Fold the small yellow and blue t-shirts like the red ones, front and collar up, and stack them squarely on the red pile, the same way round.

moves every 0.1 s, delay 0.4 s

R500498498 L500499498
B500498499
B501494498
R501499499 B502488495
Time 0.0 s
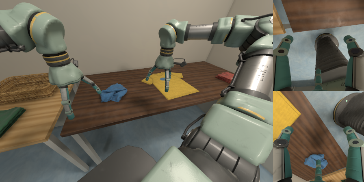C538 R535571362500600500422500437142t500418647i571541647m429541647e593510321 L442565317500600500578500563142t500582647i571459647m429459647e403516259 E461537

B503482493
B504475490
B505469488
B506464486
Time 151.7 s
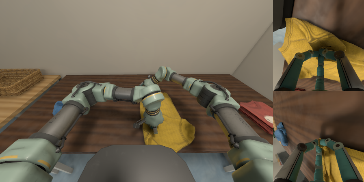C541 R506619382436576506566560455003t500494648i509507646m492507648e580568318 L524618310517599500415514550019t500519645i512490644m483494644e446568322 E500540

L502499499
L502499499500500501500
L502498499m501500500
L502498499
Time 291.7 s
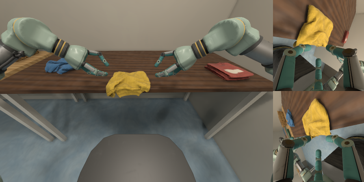C541 R528553346432567530533564431048t500468646i528516646m472516646e622537290 L460553348567567530532436570047t500532647i527484647m473484647e375546288 E500540

hold
hold
hold
hold
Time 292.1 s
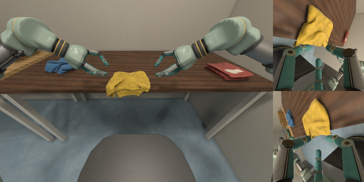C541 R528553346432567530533564431048t500468646i528516646m472516646e622537290 L460553348568567531532436570047t500532647i527484647m473484647e375546288 E500540

R500496499e500496500 L500496499e500496500
R500491499e500490500 L500491499e500490500
R500483499e500483500 L500483499e500483500
R500476499e500478500 L501476499e501477501
R500470499e499474501 L501469499e502473502
R500467499e498472501 L501466499e502471502
R500470499e499474501 L500470499e502474502
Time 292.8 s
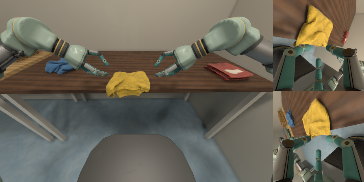C541 R527553346432567530533564431048t500468646i528516646m472516646e622536290 L460553348567567531532436570047t500532647i527484647m473484647e375544288 E500540

R500473499e499476501 L500473499e501476501
R500476499e499478501 L500476499e501478501
R500478499e499480501 L500477499e500479502
R501476499e500479501 L500477499e501479501
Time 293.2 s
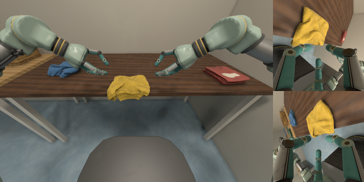C541 R527551346432567530533564431048t500468646i528516646m472516646e621536290 L460551348568567531532436569047t500532647i527484647m473484647e375544288 E500540

R501476499e500479501 L500476499e501479501
R501478499e500479501 L500478499e500480501
R500476499e500478501 L500476499e501478501
R500476499e499478502 L500476499e500478501
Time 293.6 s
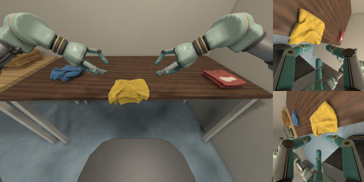C541 R527551346432567530533564431048t500468646i528516646m472516646e621534290 L460551348568567530532436570047t500532647i527484647m473484647e375543288 E500540

R500475499e499477502 L500475499e501476501
R500474499e499476501 L500474499e501476501
R500476499e499478501 L501476499e501478501
R500478499e499480501 L501478499e501480501
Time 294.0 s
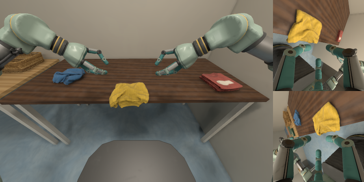C541 R528551346432567530533564431048t500468646i528516646m472516646e621535290 L460551348568567531532436569047t500532647i527484647m473484647e375543288 E500540

R500481498e500482502 L501480499e501482501
R500484499e501483501 L500484499e499483500
Re501489501 L500490499
hold
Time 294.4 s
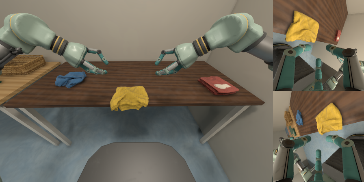C541 R528551346432567530533564431048t500468646i528516646m472516646e621535290 L460551348568567531532436570047t500532647i527484647m473484647e375543288 E500540

hold
R500498499
hold
hold
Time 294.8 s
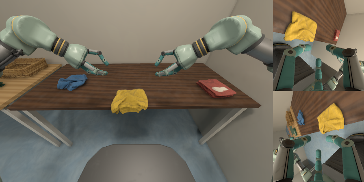C540 R528553346432567530533564431048t500468646i528516646m472516646e622537290 L460553348567567531532436570047t500532647i527484647m473484647e375545288 E500540

B502500500
B509502500
B519504500
L499500502 B530506501
B539507501
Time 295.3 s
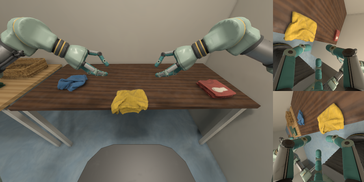C541 R528553346432567530533564431048t500468646i528516646m472516646e622537290 L460553348567567530532436570047t500532647i527484647m473484647e375545288 E500540

B545509501
B549510501
B550510501
B549509500
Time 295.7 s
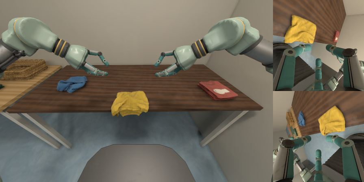C540 R528553347432567530533565431048t500468646i528516646m472516646e621537294 L460552349567567531532436569047t500532647i527484647m473484647e374545292 E500540

B545508500
B539508501
B531506501
B521504500
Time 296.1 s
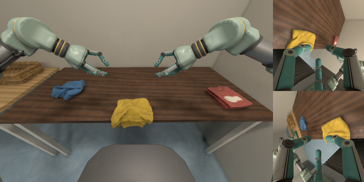C541 R528553346432567530533564431048t500468646i528516646m472516646e621537292 L460553348568567530532436570047t500532647i527484647m473484647e374545290 E500540

B510502500
hold
R501497496
hold
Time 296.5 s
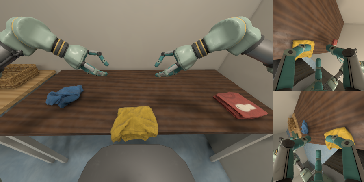C541 R528553345432567530533564431048t500468646i528516646m472516646e622536289 L460553347568567530532436570047t500532647i527484647m473484647e375545287 E500540

hold
hold
hold
hold
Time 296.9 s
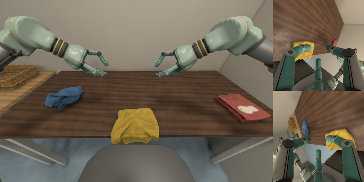C540 R528552346432567530533565431048t500468646i528516646m472516646e622536290 L460552348568567531532436569047t500532647i527484647m473484647e374545288 E500540

hold
R500501498498502500500 L502501498498498500500t500499500i498501500m501501500
R499505499496505499500t500507498i491495497m509495497 L503504498496495501500t500494499i492504498m507504498
R497509499492508498500t500503500i497499500m503498500 L505509498492492502500t500497500i498501500m502501500
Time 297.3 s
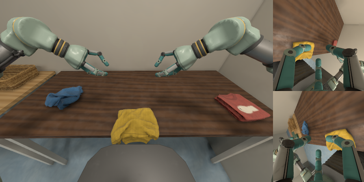C541 R528553346432567530533564431048t500468646i528516646m472516646e622537290 L460553348568567530532436570047t500532647i527484647m473484647e375545288 E500540

R497510498490511498500t500508498i491495497m510494497 L506511496490490502500t500494498i492505497m508505497
R496512497488513497500t500498501i502501501m498501501 L507513496488488503500t500501500i502499500m498499500
R496514497487514497500t500498501 L508513495487486503500m498499501
R496514497487514497500m495503502 L509514496487485503500
